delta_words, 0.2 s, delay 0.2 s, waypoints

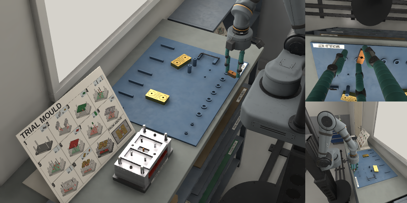R 342 1256 1584, 0 100 1, 30 1 -95, 47. Base. Camera 1331, 0 67 74, 100 1 0

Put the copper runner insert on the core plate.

R left 65 up 18 near 80 tipnear 1 cw 2 close 9 B500500500
